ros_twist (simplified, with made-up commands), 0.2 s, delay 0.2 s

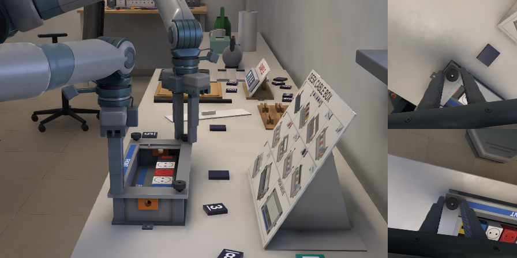R 488 -306 86, 0 0 -100, -9 100 0, 37. L 612 30 85, 0 0 -100, 72 -70 0, 37. Base. Camera 672 -1434 533, -3 96 -28, 100 3 0

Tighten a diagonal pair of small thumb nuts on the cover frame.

right_twist: {linear: {x: -0.001, y: 0.001, z: -0.002}, angular: {x: 0.00, y: 0.00, z: 0.00}}
right_gripper: {position: 0.000}
left_twist: {linear: {x: -0.005, y: -0.001, z: 0.001}, angular: {x: 0.00, y: 0.00, z: 0.00}}
left_gripper: {position: 0.000}
cmd_vel: {linear: {x: 0.000, y: 0.000}, angular: {z: 0.00}}
